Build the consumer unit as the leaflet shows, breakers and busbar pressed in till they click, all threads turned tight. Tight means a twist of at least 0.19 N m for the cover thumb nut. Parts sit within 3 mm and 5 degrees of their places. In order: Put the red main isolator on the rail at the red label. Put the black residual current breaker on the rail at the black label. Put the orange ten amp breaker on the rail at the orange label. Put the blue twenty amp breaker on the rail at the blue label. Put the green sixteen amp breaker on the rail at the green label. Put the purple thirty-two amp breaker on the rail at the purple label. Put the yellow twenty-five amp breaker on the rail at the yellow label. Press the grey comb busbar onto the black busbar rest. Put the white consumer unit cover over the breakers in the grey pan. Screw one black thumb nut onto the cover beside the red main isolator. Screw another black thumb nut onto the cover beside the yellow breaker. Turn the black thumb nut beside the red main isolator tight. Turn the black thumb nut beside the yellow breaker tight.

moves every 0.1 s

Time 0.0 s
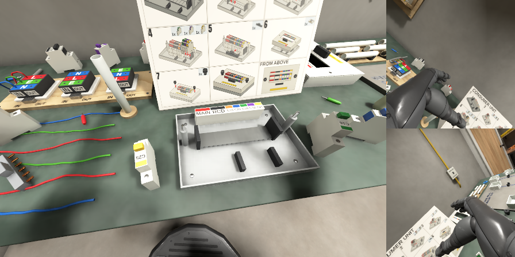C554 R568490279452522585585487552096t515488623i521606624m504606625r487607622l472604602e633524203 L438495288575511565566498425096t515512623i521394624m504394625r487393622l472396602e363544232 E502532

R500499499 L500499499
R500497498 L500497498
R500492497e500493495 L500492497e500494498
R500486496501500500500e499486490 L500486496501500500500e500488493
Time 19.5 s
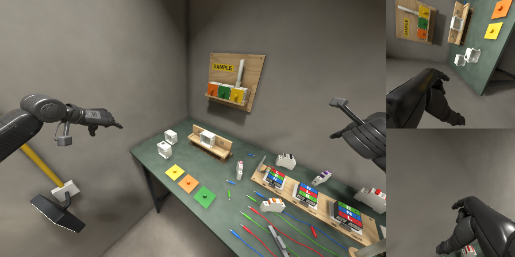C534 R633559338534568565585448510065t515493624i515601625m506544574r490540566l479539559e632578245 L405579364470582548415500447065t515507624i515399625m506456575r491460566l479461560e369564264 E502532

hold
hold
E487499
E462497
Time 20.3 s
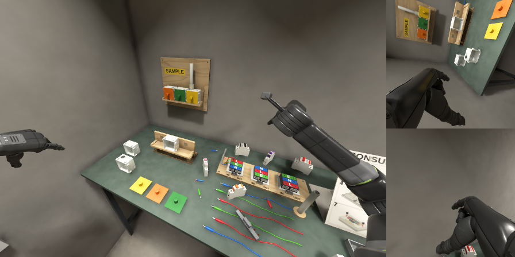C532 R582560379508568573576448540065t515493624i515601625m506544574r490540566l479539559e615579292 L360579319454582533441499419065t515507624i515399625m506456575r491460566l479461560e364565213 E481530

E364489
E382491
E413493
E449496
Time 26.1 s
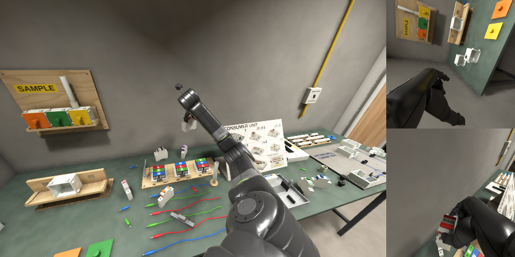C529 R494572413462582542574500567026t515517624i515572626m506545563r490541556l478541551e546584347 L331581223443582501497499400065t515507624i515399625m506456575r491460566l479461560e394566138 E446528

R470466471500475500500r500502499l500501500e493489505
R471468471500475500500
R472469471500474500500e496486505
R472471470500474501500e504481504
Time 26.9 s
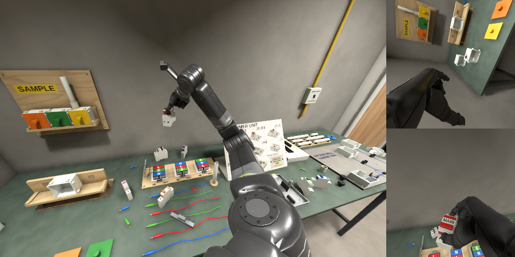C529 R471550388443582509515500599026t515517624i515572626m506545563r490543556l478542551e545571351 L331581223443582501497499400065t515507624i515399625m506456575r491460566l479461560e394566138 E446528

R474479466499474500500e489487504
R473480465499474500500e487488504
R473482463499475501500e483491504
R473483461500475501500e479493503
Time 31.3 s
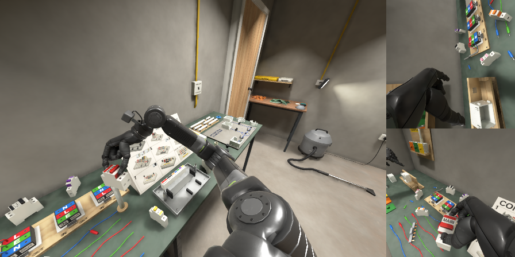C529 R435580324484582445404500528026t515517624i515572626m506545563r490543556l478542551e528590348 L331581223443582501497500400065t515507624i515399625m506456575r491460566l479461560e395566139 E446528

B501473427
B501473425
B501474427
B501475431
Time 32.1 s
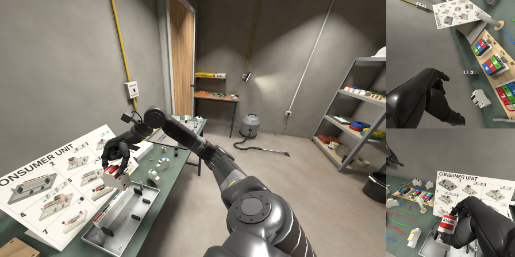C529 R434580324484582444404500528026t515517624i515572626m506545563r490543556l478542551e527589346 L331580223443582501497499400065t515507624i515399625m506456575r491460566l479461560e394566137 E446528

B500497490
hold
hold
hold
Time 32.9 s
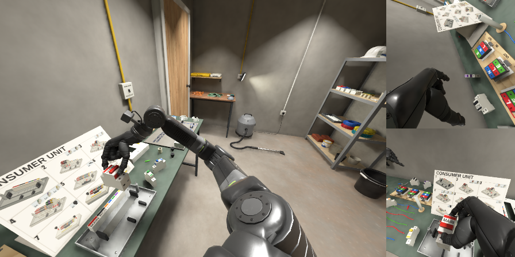C529 R434580324484582445404500528026t515517624i515572626m506545563r490543556l478542551e527590347 L331580223443582501497499400065t515507624i515399625m506456575r491460566l479461560e394566138 E446528

hold
E502501
E518503
E546508
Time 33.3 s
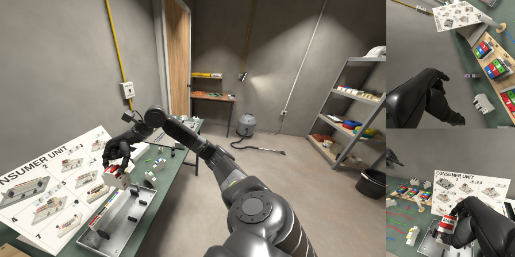C529 R436580325483582445404500529026t515517624i515572626m506545563r490543556l478542551e529589347 L331580225443582502496500400065t515507624i515399625m506456575r491460566l479461560e393566139 E447528

E581514
E612520
E635524
E647526
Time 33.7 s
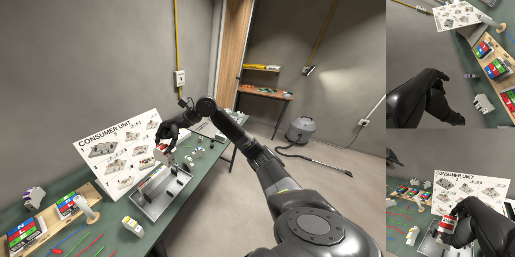C533 R480578342463582456423500564026t515517624i515572626m506545563r490543556l478542551e575587326 L345578292449582524457499410065t515507624i515399625m506456575r491460566l479461560e368564188 E470532

E645525
E630523
E604518
E567512
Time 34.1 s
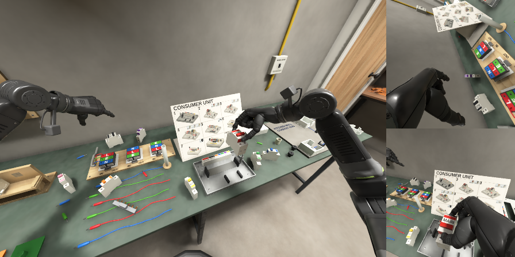C539 R547575334445582483470500595026t515517624i515572626m506545563r490543556l478542551e617585270 L406576365470582548415499447065t515507624i515399625m506456575r491460566l479461560e369562266 E503538

hold
hold
hold
hold
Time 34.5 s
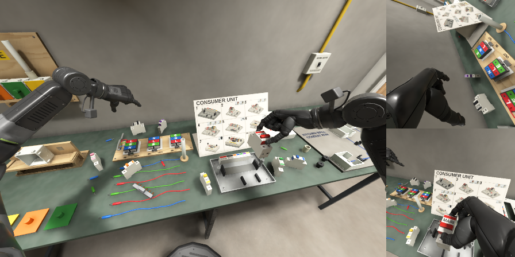C540 R560575328443582489482500598026t515517624i515572626m506545563r490543556l478542551e622584255 L423575376476582551409499458065t515507624i515399625m506456575r491460566l479461560e375561281 E510539

hold
hold
R494513501 L495508508503501498500
R487530503 L490519519505502495500
R479548505 L484532530508503493500
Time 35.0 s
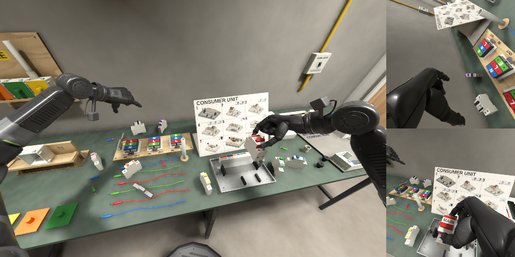C540 R556582329443582489482500598026t515517624i515572626m506545563r490543556l478542551e621587255 L421580381480581555409505460065t515507624i515399625m506456575r491460566l479461560e375562281 E510539

R475557507 L482539536509503492500
R473561507 L481545539
R474559507 L482547539501500500500
R480548505 L485547537496498505500
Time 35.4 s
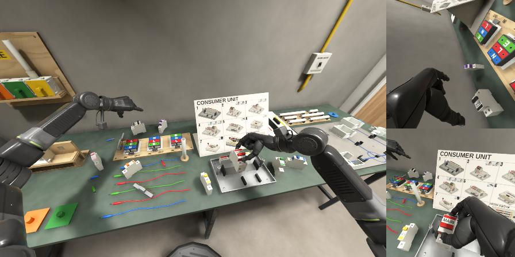C540 R546606332443582489482500598026t515517624i515572626m506545563r490543556l478542551e616598252 L414598396485579560408511462065t515507624i515399625m506456575r491460566l479461560e379570285 E510539

R486535504 L488545534493497508500
R493517501501500500500 L492535526494497507500
R498506499 L494525518495497505500
L496512508
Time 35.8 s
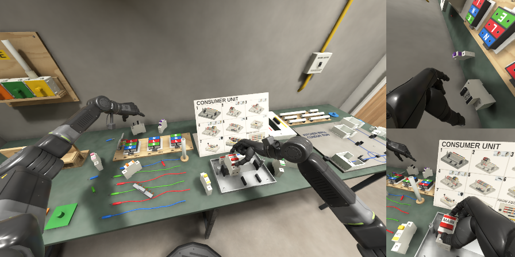C541 R543613333443582490482500598026t515517624i515572626m506545563r490543556l478542551e613603250 L410612406477582552409501458065t515507624i515399625m506456575r491460566l479461560e390574295 E510539

L499503502499499502500
hold
hold
hold
hold
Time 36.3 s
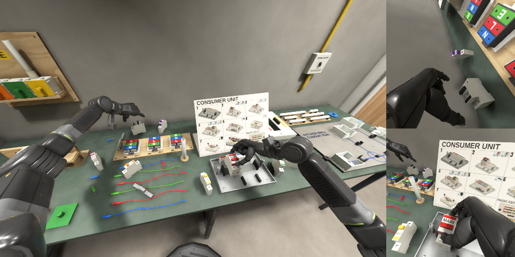C540 R543613333443582490482500598026t515517624i515572626m506545563r490543556l478542551e613603250 L410612406475582552409500458065t515507624i515399625m506456575r491460566l479461560e391575297 E510539

hold
R501498499 L502497499
hold
hold
hold
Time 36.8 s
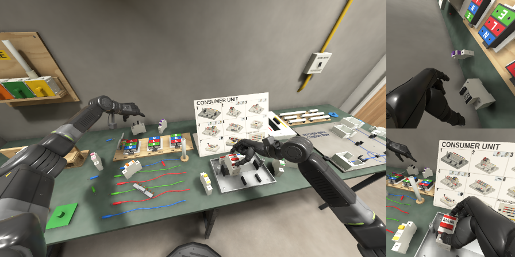C540 R543613333443582490482500598026t515517624i515572626m506545563r490543556l478542551e613603250 L410612406475582552409500457065t515507624i515399625m506456575r491460566l479461560e391574297 E510539

R499504499 L500510498t500495500i500504500
R496509499500499501500 L500522498t500490500i500510500
R495513499 L499529498t500487500i500513500
R496512500501500501500 L500525499t500487500i500512500e503508500
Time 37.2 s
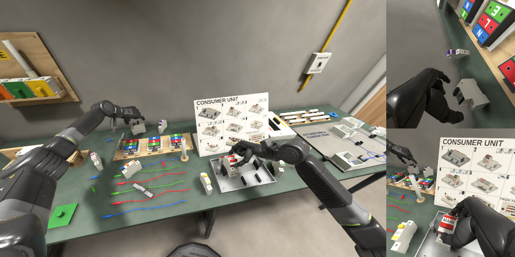C540 R542616333443581489481500598026t515517624i515572626m506545563r490543556l478542551e612604250 L410619406476582552409500458050t515498624i515409625m506456575r491460566l479461560e392577296 E510539

R498511499 L500517499t500486500i500513500
R499508499 L501510499t500486500i500513500
R500504498 Lt500488500i500512500
L501500499t499500500i500502500
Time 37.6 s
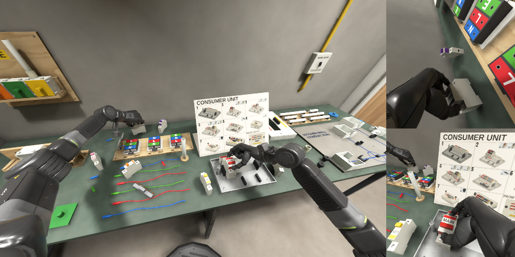C540 R541620333442581490481499598026t515517624i515572626m506545563r490543556l478542551e611606249 L410624406475582552409500457027t515482624i515424625m506456575r491460566l479461560e393579296 E510539

Lt500496499i501505499m500500498r499500499l500500499
Lt501490498i502511498m500500497r500500497l500500497
L500495498t501486498i501514498m500500497r500500497l501500497
L500492498i501513498m500500497r500500497
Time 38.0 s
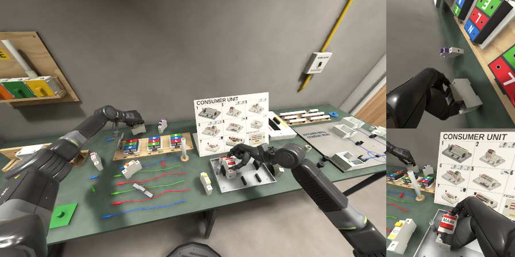C541 R541620333443581490481499598026t515517624i515572626m506545563r490543556l478542551e611606248 L410624406475582552409500458025t515481624i516426625m506456572r490460563l479461557e393579296 E510539

Lt501484497i501516497m500500497r500500497l501499498
R501499499 Lm500500497r500500497l500500498
R501499499 Lm500500497r500500497l500500498
L501497499i502516497m500500497r500500497l500500498
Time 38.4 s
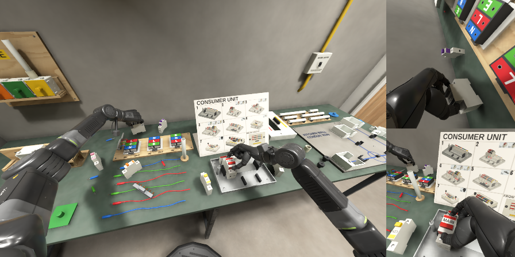C541 R541620333443581490481499598026t515517624i515572626m506545563r490543556l478542551e611606248 L410623406475582552409500458025t516481624i515426625m506456568r490460560l479460555e392578296 E510539

hold
R500499499 Lt500484497m500500497r500499498l500499498
R499500498
R499502498500500501500
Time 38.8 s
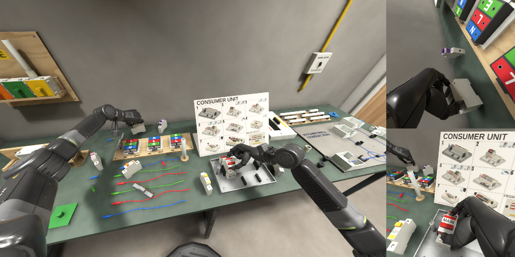C541 R541620333443581490481499598026t515517624i515572626m506545563r490543556l478542551e611606248 L410623406475582552409500457025t515481624i515426625m506456565r491460558l479459552e392578296 E510539

R500503498 Lm500499498r499499499l500499499
R501503499
R501504499
R500504498 Lr500498499
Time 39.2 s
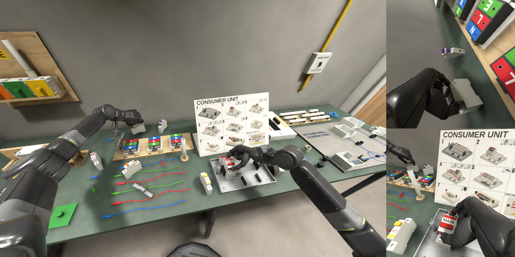C541 R541622333442581490481499598026t516517624i515572626m506545563r490543556l478542551e611607248 L410623406475582552409500458025t515481624i515426625m506455563r490459557l478458551e392578296 E510539

R501506498
R501508497t500515498
R501510497
R501511497
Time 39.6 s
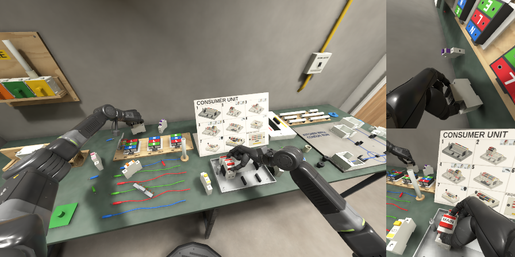C540 R541622333441580491481498598026t517517624i516571625m506545563r490543556l478542551e611607248 L410623406476582552409500458025t515481624i515426625m506455563r490457556l478458551e393578297 E510539

R501513496 L501497499
R500515496t497516498
R500515496
R501515495
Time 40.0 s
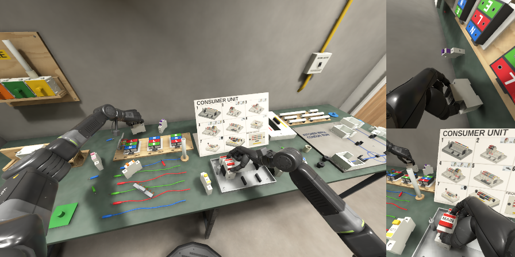C540 R541624333441580491482497598026t518517624i516571625m506545563r490543556l478542551e610608247 L410623406476582552409500458025t515481624i515426625m506455563r490457556l478458551e393578297 E510539

R501517495t498516497
R500519495
R500521495
R500522495
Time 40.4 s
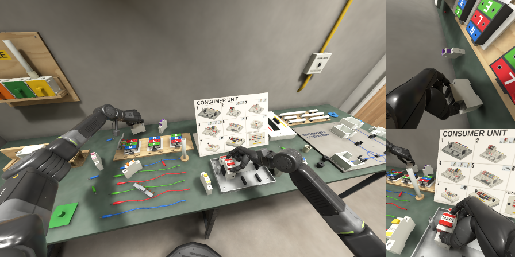C540 R541624334441580492481496598026t520517624i516572625m506545563r490543556l478542551e611608247 L410623406476582552409500458025t515481624i515426625m506455563r490457556l478458551e393578297 E510539

R500525495
R501499500500500500500
hold
hold
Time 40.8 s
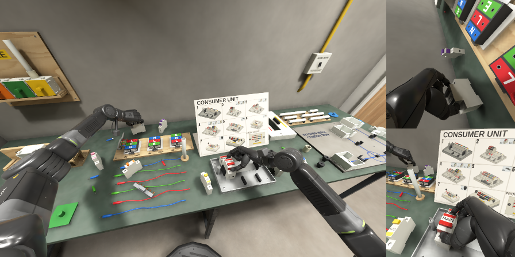C540 R541623333440580492481496598026t518517624i515571625m506545563r490543556l478542551e611608246 L410623406476582552409500457025t515481624i515426625m506455563r490457556l478458551e393578297 E510539

Rt499516497
hold
hold
R502500499
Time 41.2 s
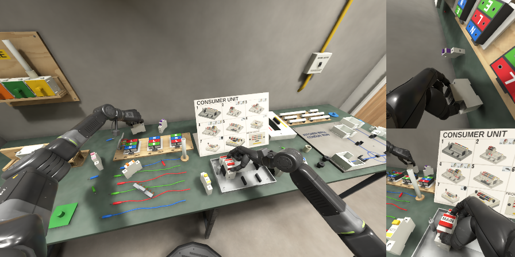C540 R541624333440580492481496598026t518516624i515571625m506545563r490543556l478542551e611608246 L410623406475582552409500457025t515481624i515426625m506455563r490457556l478458551e393578296 E510539

R502498499
hold
hold
R502500498t500513498i501488497
R502501498t500504500i500496500 L502495499
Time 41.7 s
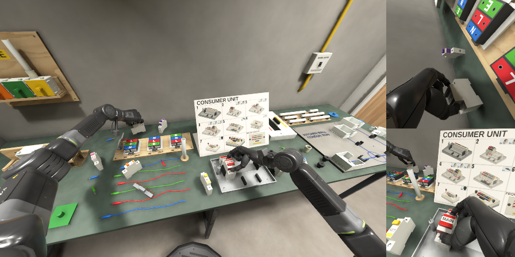C541 R541623333441580492481496598027t518516624i515571625m506545563r490543556l478542551e611608246 L410623406476582552409500458025t515481624i515426625m506455563r490457556l478458551e393578296 E510539

R502502497t500499500i500501500 L502482499500501500500
Rt500498500 L505465497500503500500
R502501497t499498500i500501500 L515450492500507500500
R501499497t499497500i500501500 L529444486500511500500
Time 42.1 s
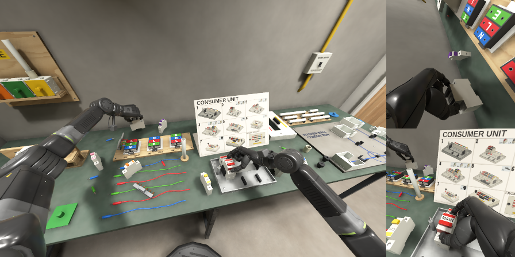C541 R541624333441580492481496598029t519515624i515574626m506545563r490543556l478542551e611608245 L412612405478582553408500461025t515481624i515426625m506455563r490457556l478458551e391574296 E510539

R501495497t498493500i500506500m500500502r500499501l500499501 L542447479500514500500
R501488498t497487500i500514499m500499505r500499502l500500503 L550455475500514500500
R501475499t497485500i500519499m500500506r500498506l500499504 L555463473500515500500e498489501
R501463499501500499500t498484500i500518500m500500506r500499504l501497504 L557466472500516500500
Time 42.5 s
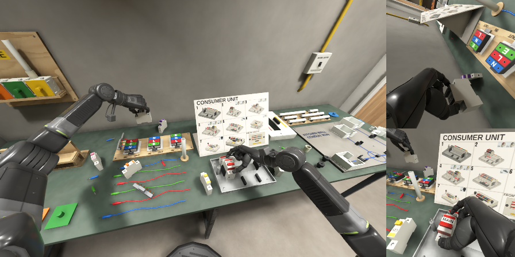C540 R541620332441580492481496598048t516503624i515588625m506544568r490542559l478541554e611606247 L430594397488582556402500479025t515481624i515426625m506455563r490457556l478458551e389570296 E510539

R502447500503501498500t499487500i500513500m500500505r500499506l501498505 L558470470500518500500
R504437501505501496500t500494500m500499504r500499505 L559473469500518499500
R511431505506502496500m500499503 L560475468500519499500
R520435510505501496500t500502500r500500502l500500501 L560476469500520500500
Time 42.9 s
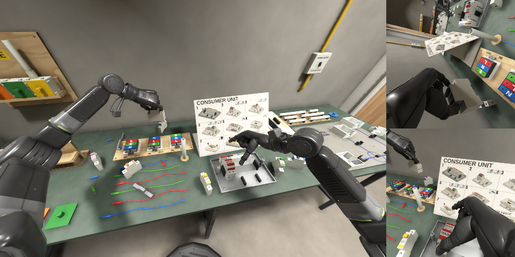C540 R543598334444583497483491598066t515491624i515601625m506543573r490540565l478539559e614598254 L454584385502582558400500503025t515481624i515426625m506455563r490457556l478458551e391568299 E510539

R533443518502501498500t500501500 L560478468499522500500e519494517
R543452524499500500500 L560479468499522500500
R549459527496499503500 L560481467500523500500
R547462525495498505500 L560482467500523500500
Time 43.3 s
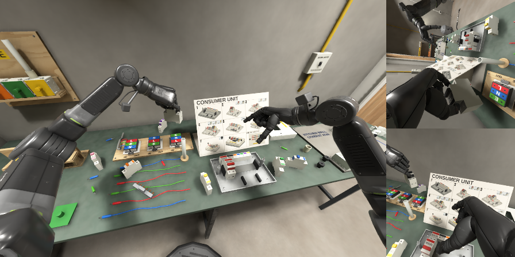C541 R558577342445583497483492598065t515492624i515601625m506543574r490540566l478539559e616586262 L478576373518582554405499533025t515481624i515426625m506455563r490457556l478458551e400566306 E510539

R537468519495498505500 L559484466500523499500
R525474513497499503500 L560485466500523499500e536495519
R512485506 L559489466500523500500e539495518
L560490466500523500500e544494518
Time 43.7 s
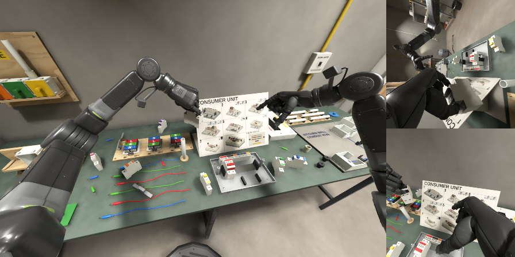C541 R569568348441580492481496598065t515492624i515601625m506543574r490540566l478539559e615578268 L499572361533582547418500557025t515481624i515426625m506455563r490457556l478458551e413564313 E510539

R499499499500500500500 L560495465499522500500e547497516
R499499499 L560497466500521500500e549498513
L560503465500520500500e551500510
L558510466500519499500e549503506
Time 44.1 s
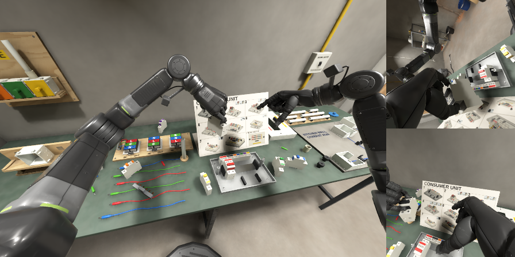C541 R569567348441580492481496598065t515492624i515601625m506543574r490540566l478539559e615578268 L523570348545582536438499579025t515481624i515426625m506455563r490457556l478458551e432563318 E510539

L555521467500518499500
L549532471500517499500t499484497
L539546478500515500500
L528556485500515500500
